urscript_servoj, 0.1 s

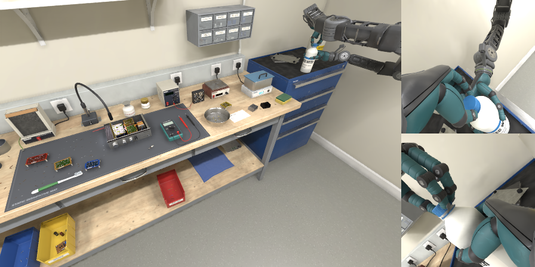R joints 5 25 -21 104 47 -18 62, 586 -91 830, 35 92 -17, 93 -36 -1, 52, tips 16 16 124, 22 83 125, 5 84 125, -12 86 121. L joints 84 -3 -78 41 112 -81 -71, 582 -111 916, 0 0 -100, 39 92 0, 24, tips 16 -26 124, 24 -66 125, 6 -65 125, -10 -43 56. Torso joints 493. Base. Camera -143 1365 1346, 62 -42 -66, -56 -83 -1
servoj([0.0863, 0.4290, -0.3705, 1.8127, 0.8172, -0.3124, 1.0905]) # right
rq_move(116) # right
set_thumb([0.016, 0.016, 0.124]) # right
set_index([0.022, 0.083, 0.125]) # right
set_middle([0.005, 0.084, 0.125]) # right
set_ring([-0.012, 0.086, 0.121]) # right
servoj([1.4727, -0.0602, -1.3646, 0.7171, 1.9504, -1.4128, -1.2397]) # left
rq_move(191) # left
set_thumb([0.016, -0.026, 0.124]) # left
set_index([0.024, -0.066, 0.125]) # left
set_middle([0.006, -0.065, 0.125]) # left
set_ring([-0.010, -0.043, 0.056]) # left
set_torso([0.493])
set_base([0.000, 0.000, 0.0000])

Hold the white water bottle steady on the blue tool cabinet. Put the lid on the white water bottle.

servoj([0.0824, 0.4331, -0.3720, 1.8138, 0.8174, -0.3102, 1.0877]) # right
rq_move(156) # right
set_thumb([0.015, 0.046, 0.117]) # right
set_index([0.020, 0.066, 0.124]) # right
set_middle([0.004, 0.078, 0.123]) # right
set_ring([-0.011, 0.081, 0.120]) # right
servoj([1.4691, -0.0617, -1.3692, 0.7189, 1.9464, -1.4099, -1.2392]) # left
rq_move(231) # left
set_thumb([0.017, -0.059, 0.111]) # left
set_index([0.022, -0.050, 0.120]) # left
set_middle([0.005, -0.051, 0.119]) # left
set_base([0.000, 0.000, -0.0003])
